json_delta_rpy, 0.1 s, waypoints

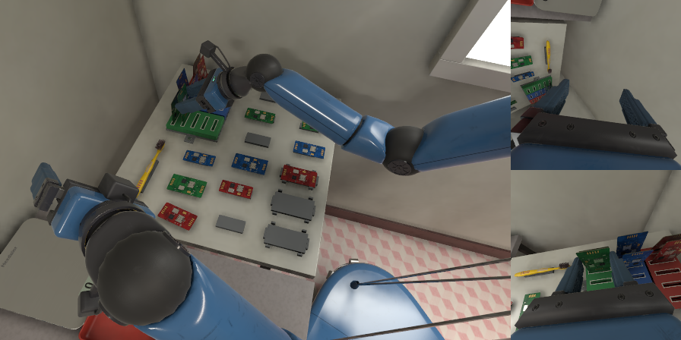R 776 -117 94, 78 25 -58, 31 -95 0, 49. L 653 217 266, 85 -21 -48, 53 44 73, 94. Base. Camera 363 282 653, 25 -48 -84, -84 -54 6

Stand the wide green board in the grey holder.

{"right": {"position": {"x": 0.0, "y": 0.0, "z": -20.0}, "rotation": {"roll": -0.3, "pitch": -0.3, "yaw": 0.2}, "grip": 0.44}, "left": {"position": {"x": -0.4, "y": 0.0, "z": 0.3}}, "base": {"forward": -0.1, "left": -0.3, "turn_left": 0.0}}
